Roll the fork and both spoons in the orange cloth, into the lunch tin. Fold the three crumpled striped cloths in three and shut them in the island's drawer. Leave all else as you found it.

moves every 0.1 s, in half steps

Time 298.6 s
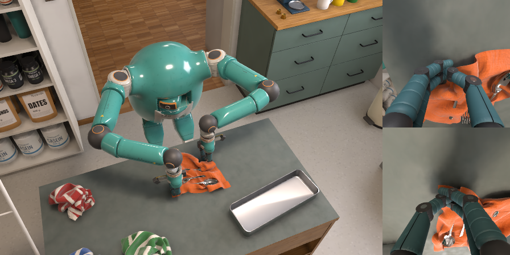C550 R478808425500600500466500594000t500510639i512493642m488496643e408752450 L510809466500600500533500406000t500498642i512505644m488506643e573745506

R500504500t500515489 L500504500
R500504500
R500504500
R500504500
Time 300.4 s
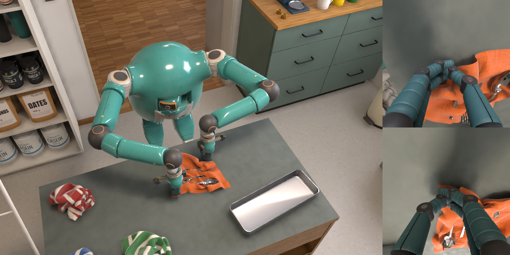C550 R478808425500600500468500595000t500511639i512493642m488496643e408752450 L510808466500600500533500406000t500493640i512507643m488507643e574744506

R500462500500514502500t500473506i500522504m500520503 L500462502500514498500t500523505i500478503m500481503
R498470500500522500500t500469506i500528504m500526504 L500472502500522498500t500525505i500473504m500476504
R498476500500528500500t500468509m500523505 L502478498500528500500t500528507m500478504
R498480500500532502500t500472508i500524506m500523506 L502480498502532500500t500524507i500476506m500476506
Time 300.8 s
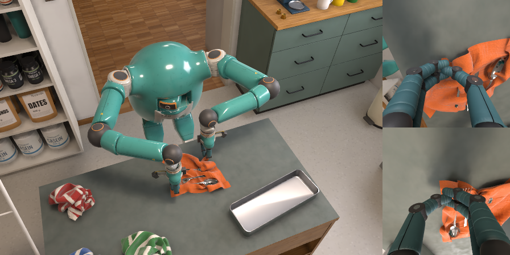C550 R478801425500600501483499598000t500494641i512508643m488509644e408749450 L511801466500600500518500402000t500505641i512490644m488495643e573741507

R498484500500534502500 L502484498502534500500t500519505m500482504
R498488500500534500500e496486503 L502488498500536502500t500507499
R496490501500534500500t500498499 L502492498500536500500t500503499i500498500
R496494503500536500500 L502494498500534500500
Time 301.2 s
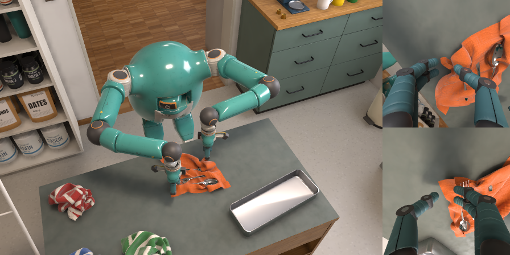C550 R478797425500600500509500600028t500476645i512522647m488522646e408746451 L511797466500600500491500400029t500524645i512477647m488478647e573740507

R498500502502534500500i500501500m500501500 L502498498500532500500m500499500
R500500500502534500500 L502498498500532500500
R500500500502534500500 L500500500500532500500
R498500500502534498500 L500500500500532500500
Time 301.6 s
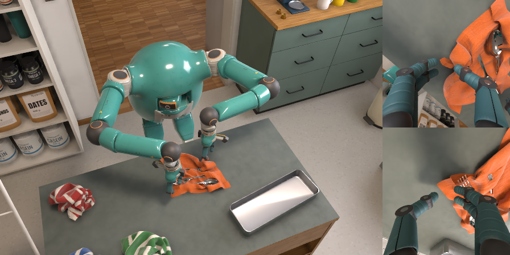C550 R477797425501600502534498594030t500476645i512523647m488523646e407746451 L511797466501600500467500406030t500524645i512477647m488477647e573741507

R498500500504536497500 L500500498500532500500
R500500502504534497500 L500502498500530502500
R500502502504534497500 L500502498500530502500
R500502502502534500500e496494501 L500500500500532500500
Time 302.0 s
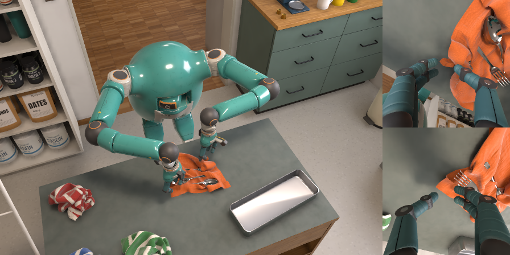C550 R477798425504600503558495582030t500476645i512523647m488523646e406747451 L511797465500600500446500416030t500524645i512477647m488477647e573743507

R498500500502534500500 L498500500500532500500e498498498
R498500500502534498500 L498500500500532500500
R498502500504534497500 L500502498500532500500
R500504500504534497500 L498504498500532500500
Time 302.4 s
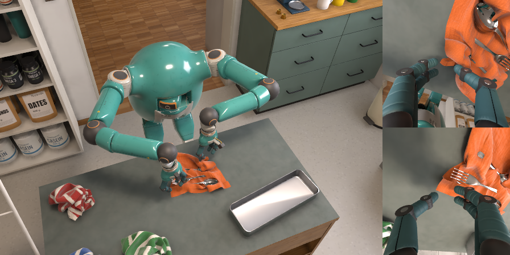C550 R477798426506600504579493561030t500476645i512523647m488523646e404747451 L511798465500600500425500434030t500524645i512477647m488477647e573743506

R500504500504534497500 L498502498500530500500
R500504502504534499500 L498502498500530500500
R498504502502536500500 L498502498500532500500
R500506502502532498500 L498502498500530500500
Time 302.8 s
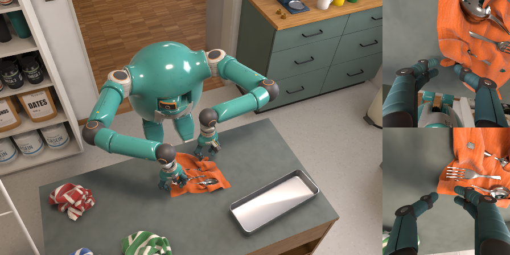C550 R477799426508600504591491541030t500476645i512523647m488523646e403747451 L510798465500600500413501451030t500524645i512477647m488477647e573744506

R500504500502520498500 L498502500500518500500
hold
hold
hold
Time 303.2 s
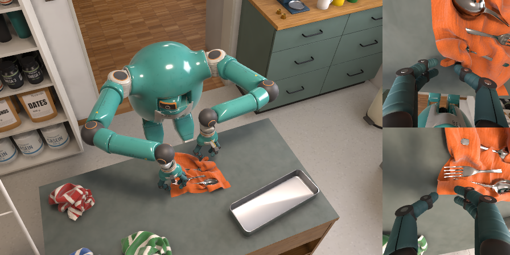C550 R477799426510599504594490533030t500476645i512523647m488523646e402747451 L510798465501600500409501459030t500524645i512477647m488477647e572744505

R499506496 L497508505500504502500
R498514492498498502500e506500499 L496516511500506502500
R501518494e508500498 L496520511500506500500
R501516496 L497522507500506500500
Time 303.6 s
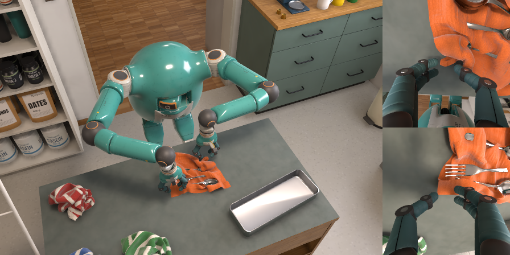C550 R477802425509600503594491533030t500476645i512523647m488523646e403748451 L509802467500600500407500462030t500524645i512477647m488477647e573746506

R500518498 L498522502
R500520500 L500522500
R500520502 L500524500
R500520500 L500524502
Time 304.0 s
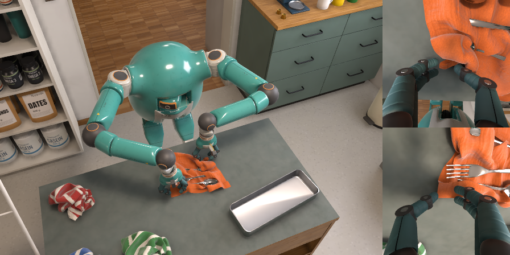C550 R477806425509600503594491533030t500476645i512523647m488523646e403750451 L509807467500600500407500463030t500524645i512477647m488477647e573749505

R500512500
R500506500 L500504500
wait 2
R500500500
hold
R500502500 L500502500
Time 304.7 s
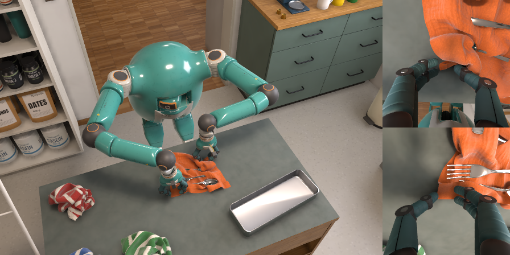C550 R477807425509600503594491533030t500476645i512523647m488523646e403751451 L509808467500600500407500463030t500524645i512477647m488477647e573750505

R500504500 L500504500
L500506500
R500506500 L500508500
R500506500500500502500t500500501
L500506500
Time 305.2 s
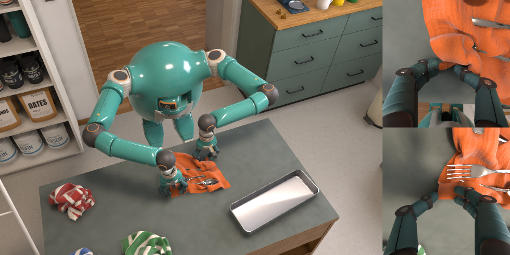C550 R477807425508600503594491533029t500476645i512523646m488523646e403751451 L509808467500600500407500463030t500524645i512477647m488477647e573750505

Rt500499501i500501500 Lt500501500
hold
Li500501500
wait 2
Rt500505500i500496500m500495500 Lt500496500i500505500m500505500
hold
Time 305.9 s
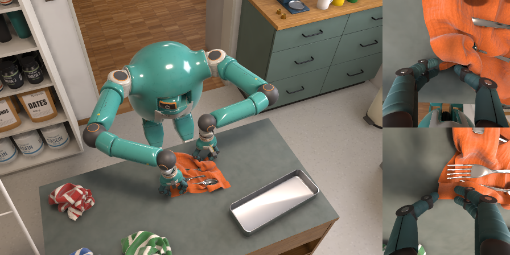C550 R477807424508600503594492533028t500477645i512523646m488522646e403751451 L509808467500600500407500463030t500524645i512477646m488477647e573750505

Ri500495500
Rt500506500i500495500m500495500 Lt500495500i500505500m500506500
Ri500495500m500495500 L498504498t500496500i500506500
Rt500506499i500495500m500495500 Lt500496501m500506500
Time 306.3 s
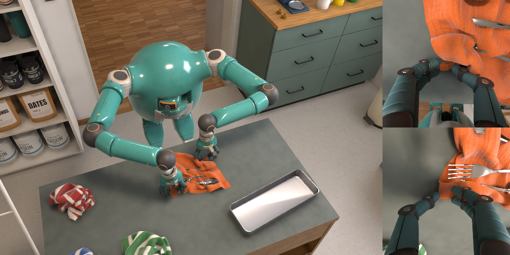C550 R477807424507600503594492533020t500479646i512517646m488516647e403750451 L510808467500600500407501463022t500518645i512480647m488479647e573750505

R504506501t500507499i500495500m500495500 Lt500496500i500506499m500507499
R504504501t500507499i500495500m500495500 Lt500495500i500506500
Rt500506499i500495500m500495500 L498506500498500502500t500494500i500505500m500508499
R502504502t500506500i500495500m500495500 Lt500495500i500505500
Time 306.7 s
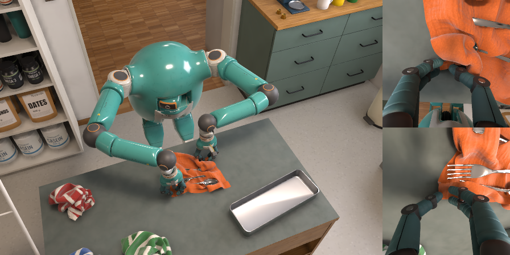C550 R477807424507600503594492533009t500485646i512511647m488511647e403751451 L510808467500600500407500463013t500513646i512487647m488479648e574750506

Rt500505500i500495500m500495500 L498504498t500495500i500505500
R500504500t500505500i500495500m500495500 Lt500495500i500505500m500508499
R502506500t500506500i500495500m500495500 Lt500495500i500505500m500508499
Rt500506500i500495500m500495500 L498506500t500495500i500506500m500508499
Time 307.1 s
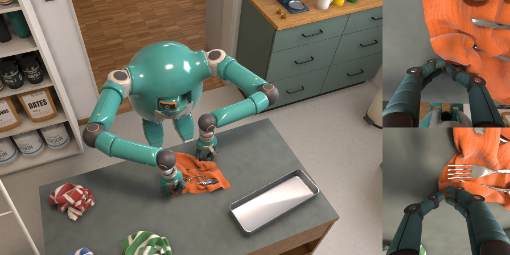C550 R477807424508600503594492533000t500488646i512506647m488505647e403751451 L510808467500600500407500463003t500507646i512492647m488482648e574750506

Rt500507499i500495500m500495500 Lt500495500i500506500
Rt500508499i500495500 Lt500495500i500506500m500508499
R502504502t500508499 Lm500508499
Rt500506499i500499499 L498506498m500508499
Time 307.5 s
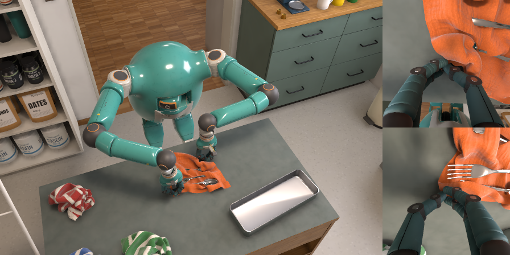C550 R477807425508600503594492533000t500492647i512502647m488502647e403751451 L510808467500600500407500463000t500504647i512495648m488487648e574750506

R502506500t500511494i500492496m500492496 Li500503499m500508499
Rt500518490i500486493m500486493 Lm500509499
Rt500523486i500482491m500482490 L500504500m500509498
Ri500483491 Lm500510498
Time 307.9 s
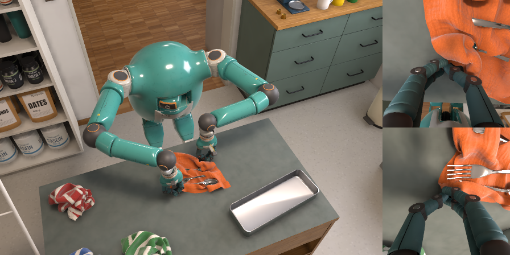C550 R477808425508600503594492533000t500497645i512499646m488499646e403751451 L510808467500600500407500463000t500504647i512496648m488489649e574750506

Rt500520488 L498506498m500511498
R500504500
Lt500496498i500504498m500507497
L498506498t500489494i500510495m500513494
R500506500 Lt500481489i500516492m500519490
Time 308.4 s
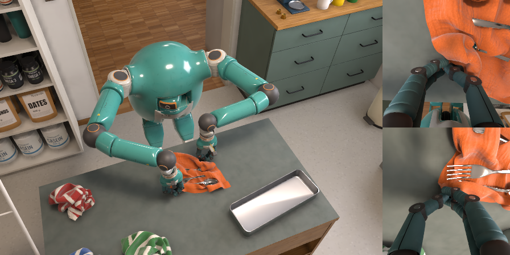C550 R477808425508600503594491533000t500497645i512499646m488499646e403751451 L510808467500600500407500463000t500503646i512497647m488491648e574750506

Lt500477486i500518490m500521489
Lt500481488i500517491m500516492
hold
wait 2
R500504498 L500498500
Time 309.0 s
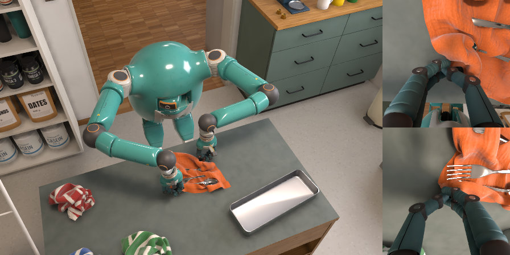C550 R477808425508600503594491533000t500497645i512499646m488499646e403751451 L509808467499600500407499463000t500498644i512500646m488498645e574750506

R500500498 L500494502
R499496496 L503490504
R499492494 L503490506
R499490496 L503490506i500515492
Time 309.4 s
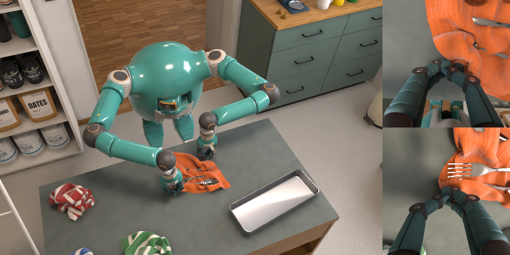C550 R477807424508600503594491533000t500497644i512499646m488499646e403751451 L510806468499600500407499463000t500498644i512501646m488498645e574749506

R499490496 L503490504
R497490494 L503492506
R497492494 L505492507
R498496492t500498501i500505501m500505501 L505494507
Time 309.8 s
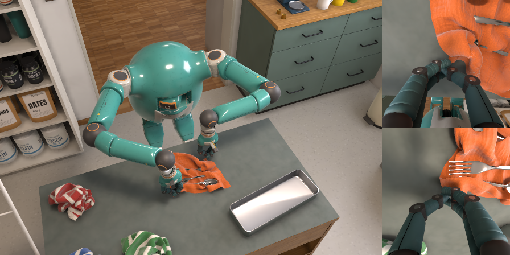C550 R476805423508600503594491533000t500497645i512499646m488499646e403750451 L511804469499600500407499463000t500498644i512501646m488498645e575748507

R498498492 L504496509
R498498492i500504500 L504500509t500507502i500495501m500498501
R497498493t500499500i500502500m500503500 L504500509t500508501m500497501
R496500491i500501500m500502500 L506500509i500495501m500497501
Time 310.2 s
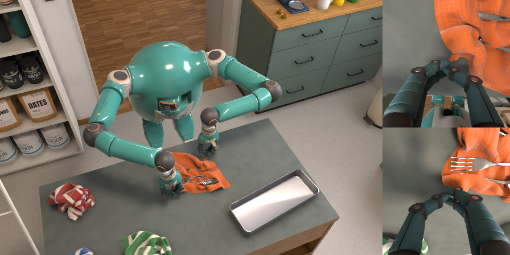C550 R476804421508600503594491533000t500496645i512503646m488503646e404750451 L512804471499600500407499463000t500502644i512499646m488497646e577748508

R496500491t500499500m500501500 L506500509
R498500490t500500499i500500499 L506500509t500503500i500497500m500499500
R498500490 L504500511t500502500
R498500490i500499500 L504500511i500497501m500499500
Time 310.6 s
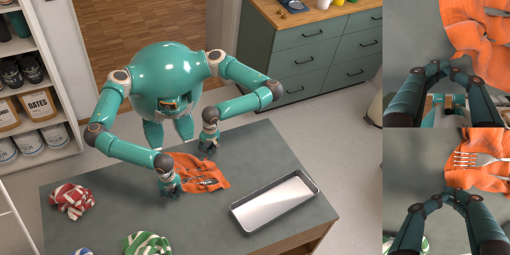C550 R475804419508600503594491533000t500496644i512503646m488503646e404750451 L513804474499600500407499463000t500502643i512499645m488497645e578747510

R498500490t500501500i500499500m500500499 L506500509
R496500491 L506500509
R496500489 L506500511t500503501
R496500489 L506500511i500496502m500498501
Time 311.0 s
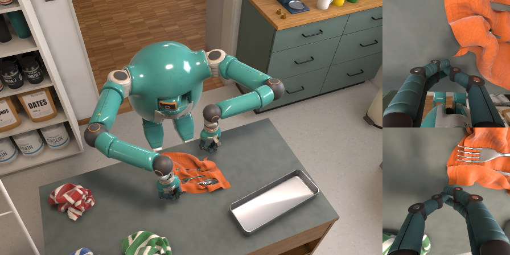C550 R475804416508600503594491533000t500496644i512503646m488503645e404750451 L514804476499600500407499463000t500503643i512499645m488497645e580747511

R498500490m500500501 L506500509
R498500490 L504500509t500504501
R498500490t500500499 L504500511t500504500i500495501
R496500491t500499500i500501500m500501500 L506500511
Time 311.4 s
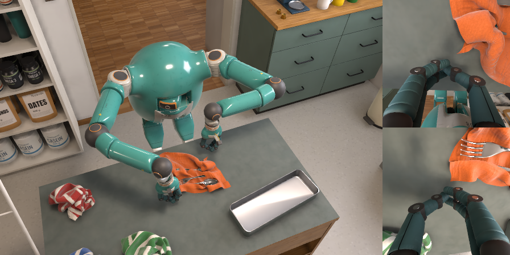C550 R474804414508600503594491533000t500496644i512503646m488503646e405750450 L515804478499600500407499463000t500503642i512499645m488497645e581747513

R496500489 L506500509i500495502m500497501
R498500488t500500499i500500499m500501500 L504500509t500504501i500494502
R498500490i500499500 L504500509
R498500490i500499500 L506500511i500497501
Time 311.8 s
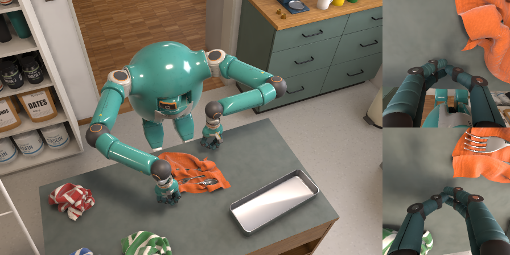C550 R473804412508600503594491533000t500496644i512503646m488503646e406750450 L516804480499600500407499463000t500507643i512494646m488495646e583747515

R498500492i500500501 Lt500496499i500503499m500504499
L501500504t500487494i500510495m500510495
Lt500481490i500516492m500515492
Lt500487494i500511495m500511495
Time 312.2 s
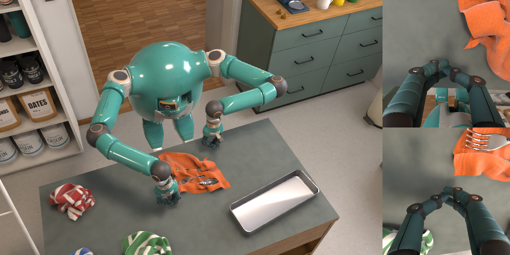C550 R473804411508600503594492533000t500495644i512503646m488503646e406751450 L517804481499600500407499463000t500501641i512497645m488498645e583747515

Lt500494498i500506498m500506498
R498490511498500502500t500496501i500504500m500505501 L499488496500490500500t500500499i500501499m500501499
R499472525497500505500t500484502i500517501m500517502 L498474490502476500500t500515502i500486502m500487501
R501464535495500507500t500471502i500524501m500529502 L498466488502468498500t500530503i500476502m500474502
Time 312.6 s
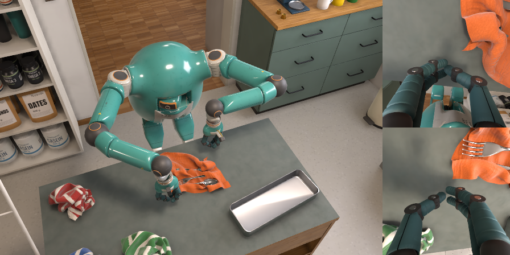C550 R473800415506600502594494534008t500487645i512511647m488512647e405749451 L516800480500600500412500453000t500509642i512491646m488492646e583745515

R501466536496500509500t500472501i500528501m500528501e495468505 L496468489500464498500t500531503i500470502m500476502
R499476537498500509500i500520500 L496478489500464500500t500522502m500478501
R499486539499500506500t500493500m500509499 L498488488500464500500t500510500
R499496539i500504499m500503499 L497494486500464500500m500493499
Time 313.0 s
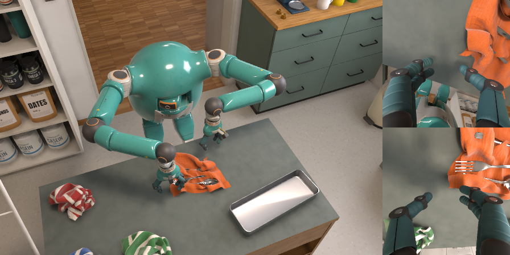C550 R473796423500600499594500534053t500464646i512534647m488535647e404744451 L516796477500600500428500430052t500535645i512466647m488467647e581742514

R497496537 L497496486500464500500t500501500i500499499m500498499e493490495
R497498537 L497498486500464500500e491486496
R497498539 L497496486500466498500t500499500e491490494
R497498539t500501500m500499500 L497496486500466498500i500501500
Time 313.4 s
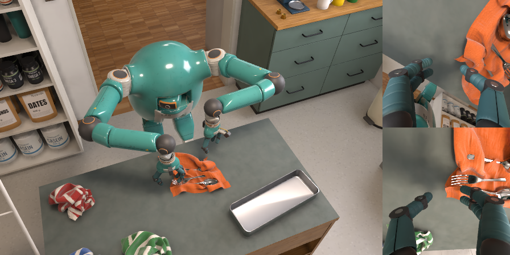C550 R472795431500600499594500533054t500464646i512534646m488535647e401742452 L515795474500600500449500414053t500536645i512466647m488466647e579740513

R495502540 L497500486500464500500
R497498537 L497498484500464500500t500499500m500501500
R497498539 L497498484500464500500
R497498539 L497498484500464500500
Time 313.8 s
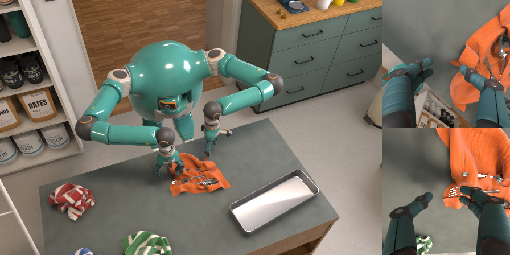C550 R471795440500600499594500533053t500465646i512534646m488534647e398742453 L514795471500600501475501403051t500535645i512467647m488467647e578740511

R497498539 L497498484500464500500
R499498537 L497500484500466498500
R499500537 L497500484500466498500
R499500537 L497500484500464500500
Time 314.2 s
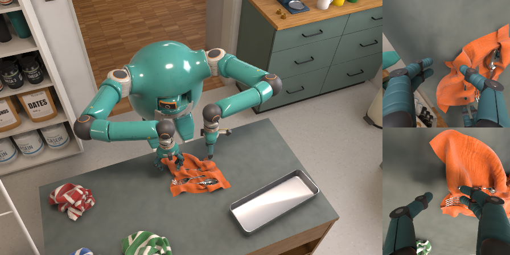C550 R471795448500600499594500533052t500465646i512534646m488534647e396742453 L514794467501600501502501400051t500535645i512467647m488467647e576739509

R499500537 L497500482498464500500
R499510537 L499512482498464500500
R501528536 L498530480500464500500
R501528526 L499530486500474500500
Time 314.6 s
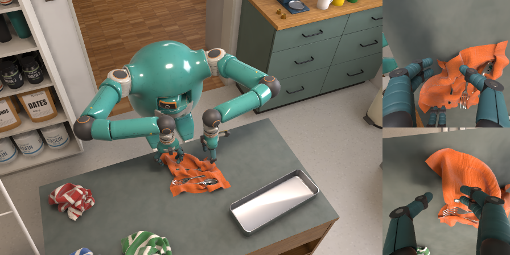C550 R471799456500600499594500534052t500465646i512534646m488534647e396743453 L513798463500600501528501404051t500535645i512467647m488467647e574741508

R500514512 L499516494
hold
hold
hold
